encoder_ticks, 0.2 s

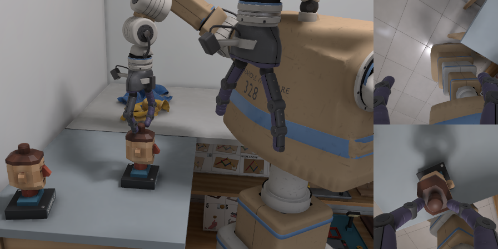R joints 133 31 -119 127 -65 24 -30, 319 -225 946, -1 1 -100, -84 -54 0, 34, tips 0 -25 146, 0 25 147. L joints 146 24 -99 112 -84 50 -92, 298 179 1098, 0 0 -100, 0 -100 0, 126, tips 0 75 146, 0 -74 147. Torso joints 438. Base. Camera 623 589 1299, -44 -82 -37, -89 46 4
3563,2404,700,3494,1314,2324,1703,34,0,-25,146,0,25,147,3708,2318,923,3327,1096,2619,997,126,0,75,146,0,-74,147,438,0,0,2048

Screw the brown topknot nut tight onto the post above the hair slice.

3573,2393,684,3495,1328,2321,1368,34,0,-25,146,0,25,147,3707,2319,923,3328,1097,2618,999,126,0,75,146,0,-74,147,438,0,0,2048
